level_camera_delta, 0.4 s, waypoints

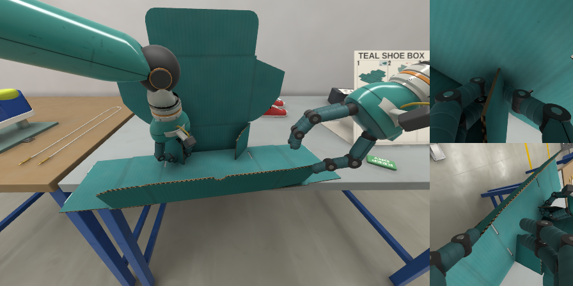R 173 169 243, -67 74 8, -69 -66 30, 49, tips 0 -36 146, 12 30 146, -12 31 147. L -103 260 352, -4 96 27, -76 15 -63, 0, tips 0 8 143, 12 -8 144, -12 -5 145. Base. Head 0 32. Camera 1060, 0 52 85, 100 0 0

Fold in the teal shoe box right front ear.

R513489501503512508497t500503500i500500500m500500500 L503517496498501500501t500491497i500508499m500505498 B500500500
